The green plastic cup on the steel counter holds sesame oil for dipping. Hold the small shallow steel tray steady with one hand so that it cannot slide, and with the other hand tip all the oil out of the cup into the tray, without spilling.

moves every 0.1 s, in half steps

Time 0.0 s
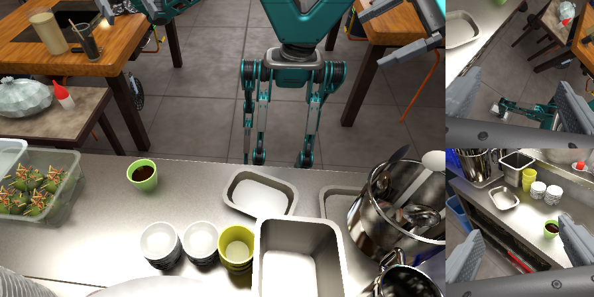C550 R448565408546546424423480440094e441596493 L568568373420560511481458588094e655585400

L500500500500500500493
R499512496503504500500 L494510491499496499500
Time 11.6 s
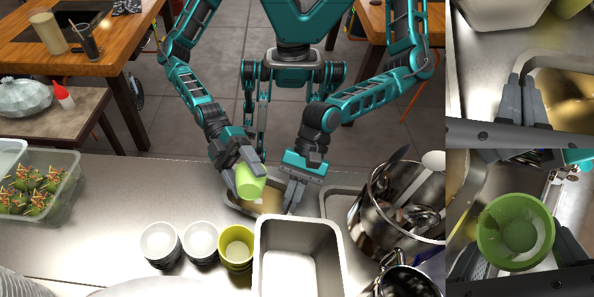C550 R510620326542513410550414511069e457610443 L531641323470577444411499546006e610599394

R500500500
hold
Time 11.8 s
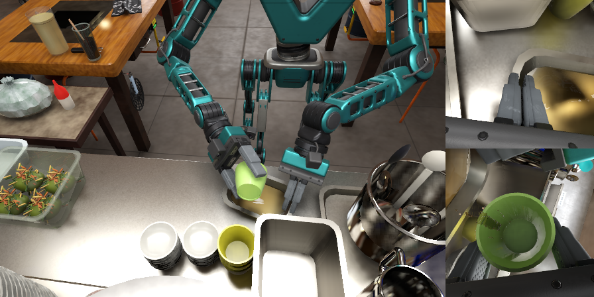C550 R510620326542513410550414511069e457611443 L531641323470577444411499546006e610599394

hold
hold
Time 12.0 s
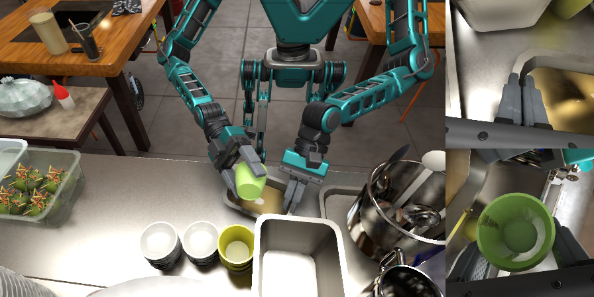C550 R510620326542513410550414511069e457611443 L531641323470577444411499546006e610599394

hold
hold
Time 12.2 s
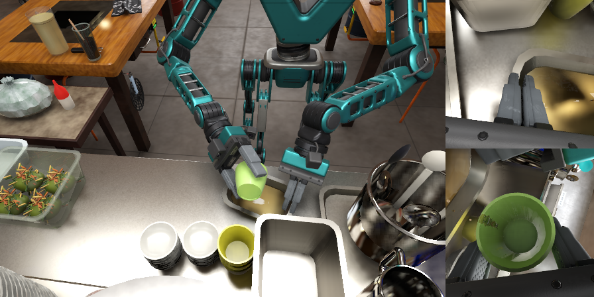C550 R510620326542513410550414511069e457611443 L531641323470577444411499546006e610599394

hold
hold
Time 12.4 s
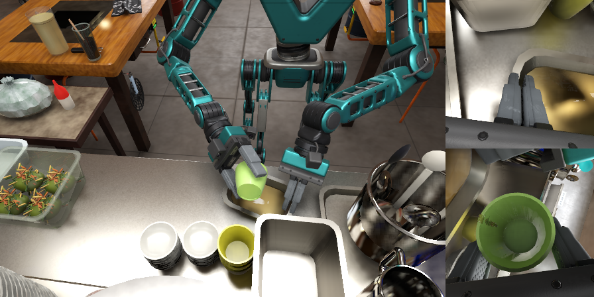C550 R510620326542513410550414511069e457611443 L531641323470577444411499546006e610599394

hold
hold
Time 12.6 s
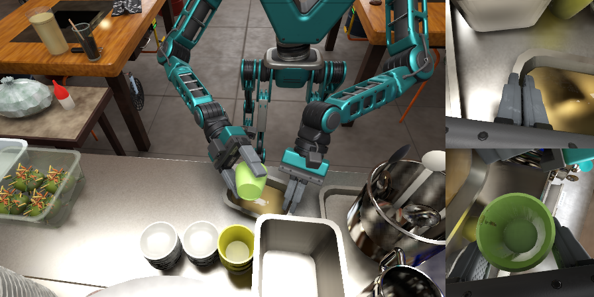C550 R510620326542513410550414511069e457611443 L531641323470577444411499546006e610599394

hold
hold
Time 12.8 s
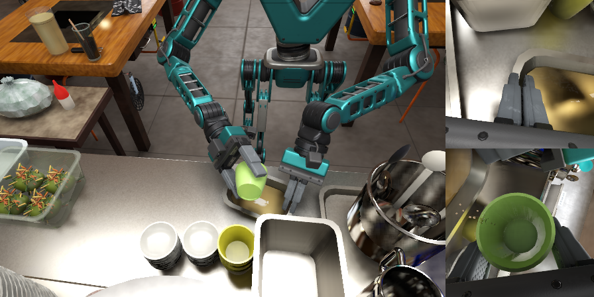C550 R510620326542513410550414511069e457611443 L531641323470577444411499546006e610599394

hold
hold
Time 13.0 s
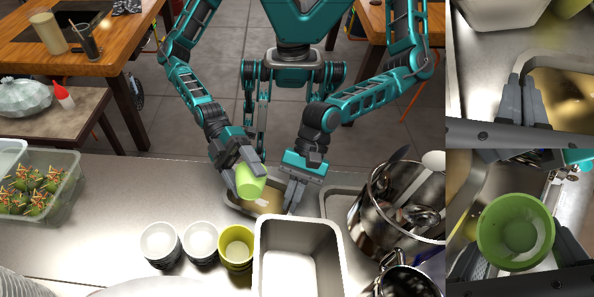C550 R510620326542513410550414511069e457611443 L531641323470577444411499546006e610599394

hold
hold
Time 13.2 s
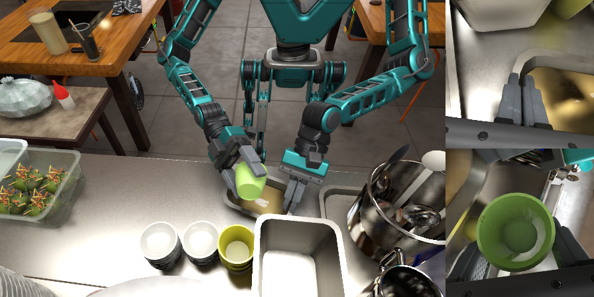C550 R510620326542513410550414511069e457611443 L531641323470577444411499546006e610599394

hold
hold
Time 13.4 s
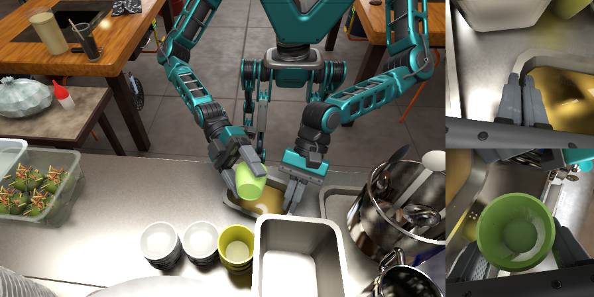C550 R510620326542513410550414511069e457611443 L531641323470577444411499546006e610599394

hold
hold
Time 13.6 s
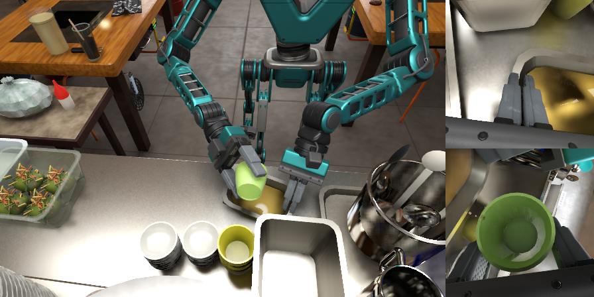C550 R510620326542513410550414511069e457611443 L531641323470577444411499546006e610599394

hold
hold
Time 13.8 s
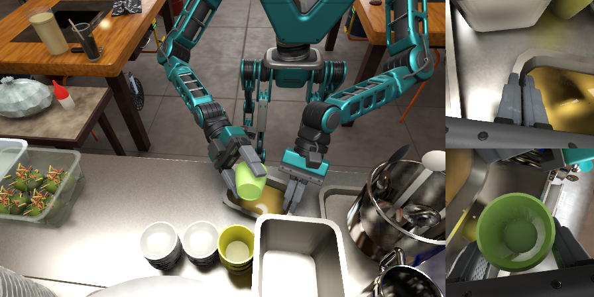C550 R510620326542513410550414511069e457611443 L531641323470577444411499546006e610599394

hold
hold
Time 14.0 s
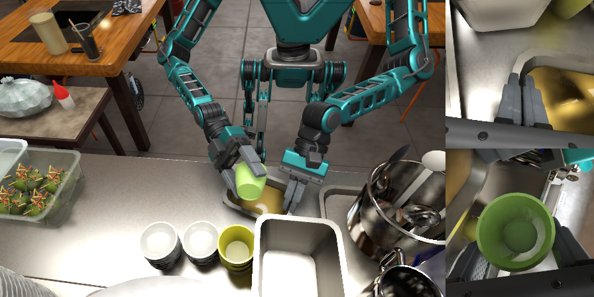C550 R510620326542513410550414511069e457611443 L531641323470577444411499546006e610599394

hold
hold
